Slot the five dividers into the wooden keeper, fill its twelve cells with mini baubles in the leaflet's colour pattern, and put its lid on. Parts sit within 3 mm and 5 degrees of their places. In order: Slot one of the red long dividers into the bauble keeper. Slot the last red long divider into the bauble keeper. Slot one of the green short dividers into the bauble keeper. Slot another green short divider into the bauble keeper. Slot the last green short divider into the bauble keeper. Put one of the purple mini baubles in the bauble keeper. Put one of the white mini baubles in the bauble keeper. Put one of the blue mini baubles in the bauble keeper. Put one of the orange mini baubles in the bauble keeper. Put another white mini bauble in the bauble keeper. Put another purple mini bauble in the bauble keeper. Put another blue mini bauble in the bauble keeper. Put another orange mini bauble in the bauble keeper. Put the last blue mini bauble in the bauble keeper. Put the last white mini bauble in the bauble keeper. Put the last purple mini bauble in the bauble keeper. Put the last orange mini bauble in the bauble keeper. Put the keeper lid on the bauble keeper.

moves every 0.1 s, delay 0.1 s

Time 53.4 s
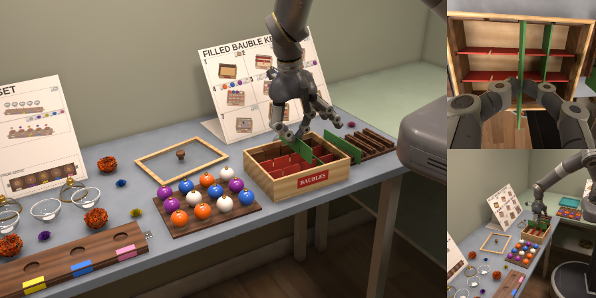C530 R536635493508600504591491540000t500487676i530611667m500510679r470611667e542503415

R501502500
R500503500
R500505501
R500508501
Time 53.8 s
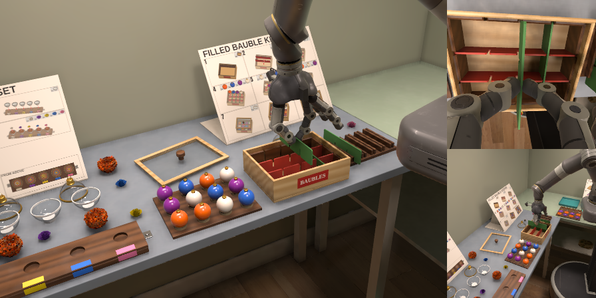C530 R536637493509600504591490539000t500487676i530611667m500510679r470611667e541504416

R500510500
R500512500
R500513500
R500515500501500499500
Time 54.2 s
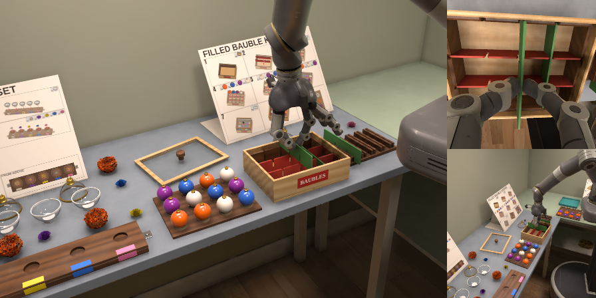C530 R536641493509600504591490540000t500487676i530611667m500510679r470611667e539506417

R499516499502500496500
R499516499503500493500
R499515499503500492500
R499513500503500493500
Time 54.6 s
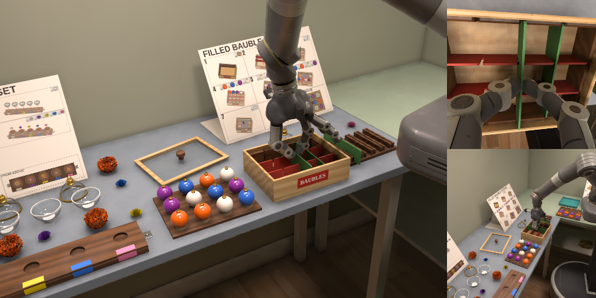C530 R536649493518598508590480539000t500487676i530611667m500510679r470611667e532516414

R499510500503500495500
R500506500502499497500
R500503500
R500501500500500500500
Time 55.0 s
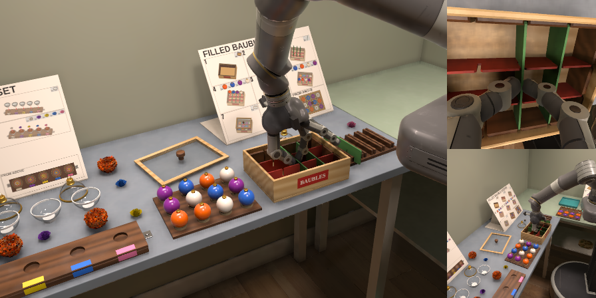C530 R535652493523597511589475539000t500487676i530611667m500510679r470611667e530522411

hold
hold
Rt500501499m500497498
Rt500501500m500499500
Rt500498500m500502500
